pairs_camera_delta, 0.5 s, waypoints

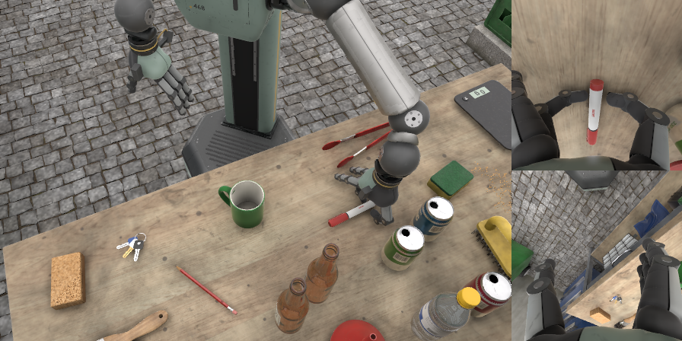R -238 -184 992, 0 55 83, 94 29 -19, 126, tips 0 -75 145, 23 74 147, 0 74 147, -23 74 147. L 274 91 997, -3 51 86, 46 77 -44, 24, tips 0 23 127, 23 -102 129, 0 -20 130, -23 -102 129. Camera 880, 0 -55 -83

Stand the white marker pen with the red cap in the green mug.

R: position x=+0 y=+0 z=+0 | L: position x=-2 y=+1 z=+7 rotation rx=+0.8 ry=-0.3 rz=+0.3 grip=-12 thumb thumb_x=+0 thumb_y=-4 thumb_z=+2 index index_x=+0 index_y=+0 index_z=+0 middle middle_x=+0 middle_y=+9 middle_z=+0 ring ring_x=+0 ring_y=+0 ring_z=+0
